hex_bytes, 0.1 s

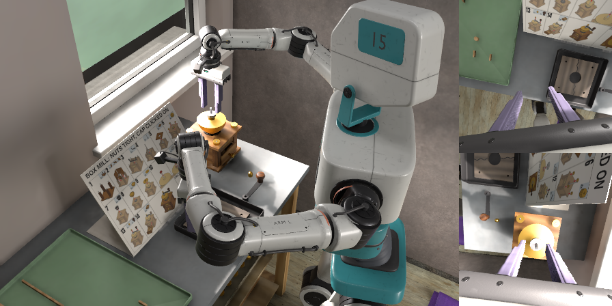R -61 994 1412, 0 100 0, -83 0 55, 48. L -91 1018 919, 0 100 0, 19 0 98, 61. Base. Camera 1215, 0 65 76, 100 0 0

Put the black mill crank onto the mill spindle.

8A775D790800800800B87800800800800800800866800800800
